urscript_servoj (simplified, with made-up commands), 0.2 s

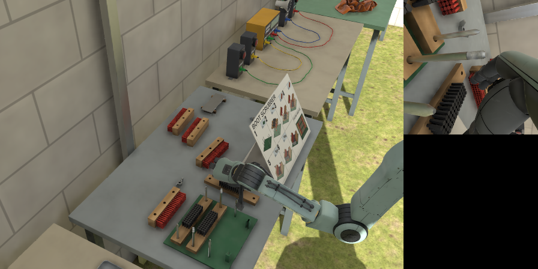R joints -16 9 108 -42 -84 -6, 607 -21 889, -1 -65 -76, 100 -2 0, 113, tips 19 -10 148, 27 123 150, 5 123 150, -16 123 146. Torso joints 638. Base. Camera 199 940 1942, 38 -68 -63, -87 -50 1
servoj([-0.2744, 0.1570, 1.8825, -0.7342, -1.4642, -0.0981])
rq_move(4)
set_thumb([0.019, -0.010, 0.148])
set_index([0.027, 0.123, 0.150])
set_middle([0.005, 0.123, 0.150])
set_ring([-0.016, 0.123, 0.146])
set_torso([0.638])
set_base([0.000, 0.000, 0.0000])

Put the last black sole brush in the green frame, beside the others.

servoj([-0.2744, 0.1562, 1.8589, -0.7332, -1.4531, -0.0722])
rq_move(10)
set_thumb([0.019, -0.006, 0.149])
set_index([0.027, 0.122, 0.150])
set_middle([0.005, 0.122, 0.150])
set_ring([-0.016, 0.122, 0.146])
set_base([0.000, 0.000, 0.0002])
